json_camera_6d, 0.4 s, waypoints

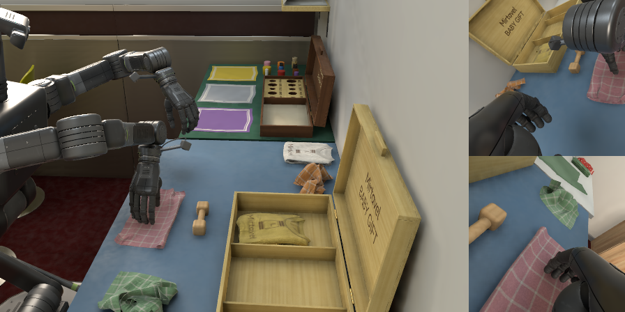R -228 156 1290, 1 88 47, -8 47 -88, 70, tips 15 4 124, 21 89 126, 4 89 125, -13 90 122, -28 91 108. L -177 -92 1456, 2 88 47, -71 -32 63, 47, tips 15 -16 124, 21 -78 125, 4 -78 125, -13 -78 122, -28 -80 109. Base. Camera 1561, -1 -88 -47
{"right": {"position": [-0.228, 0.156, 1.290], "rotation": [0.996, 0.033, -0.077, -0.084, 0.466, -0.881], "gripper": 0.070, "thumb": [0.015, 0.004, 0.124], "index": [0.021, 0.089, 0.126], "middle": [0.004, 0.089, 0.125], "ring": [-0.013, 0.090, 0.122], "little": [-0.028, 0.091, 0.108]}, "left": {"position": [-0.177, -0.092, 1.456], "rotation": [-0.708, 0.346, -0.615, -0.706, -0.323, 0.630], "gripper": 0.047, "thumb": [0.015, -0.016, 0.124], "index": [0.021, -0.078, 0.125], "middle": [0.004, -0.078, 0.125], "ring": [-0.013, -0.078, 0.122], "little": [-0.028, -0.080, 0.109]}, "base": [0.000, 0.000, 0.000]}

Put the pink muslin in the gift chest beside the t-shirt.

{"right": {"position": [-0.229, 0.161, 1.293], "rotation": [0.996, 0.033, -0.077, -0.084, 0.467, -0.880], "gripper": 0.070, "thumb": [0.015, 0.004, 0.125], "index": [0.022, 0.090, 0.126], "middle": [0.004, 0.089, 0.125], "ring": [-0.013, 0.089, 0.122], "little": [-0.028, 0.091, 0.109]}, "left": {"position": [-0.177, -0.092, 1.455], "rotation": [-0.709, 0.343, -0.616, -0.705, -0.322, 0.632], "gripper": 0.047, "thumb": [0.015, -0.015, 0.124], "index": [0.021, -0.078, 0.125], "middle": [0.004, -0.078, 0.125], "ring": [-0.013, -0.078, 0.122], "little": [-0.027, -0.080, 0.109]}, "base": [0.000, 0.000, 0.000]}
